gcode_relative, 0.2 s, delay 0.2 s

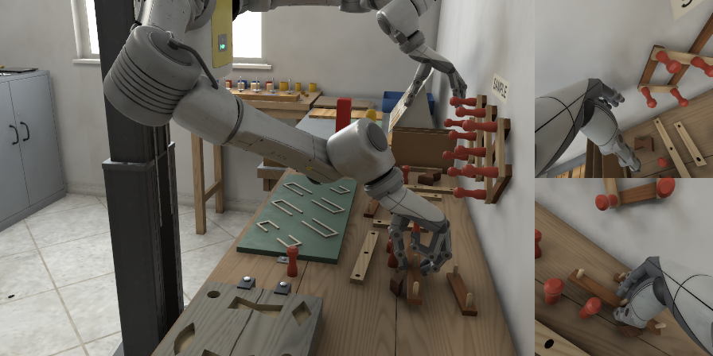R 560 -450 865, 0 0 -100, 99 -13 0, 17, tips 15 31 134, 26 65 135, 7 65 135, -11 44 65. L 652 42 1057, 0 0 -100, -100 0 0, 104, tips 9 10 133, 25 -112 135, 7 -113 135, -11 -113 131. Camera 413 -1218 1275, -14 94 -33, 99 14 0

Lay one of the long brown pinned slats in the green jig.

T1 G91 G1 X-2.6 Y3.7 Z44.9 A0.0 B-0.1 C3.6 S3.0
T1 M100 (ring) 0.0 0.6 -1.0
T2 G91 G1 X-0.1 Y0.0 Z0.0
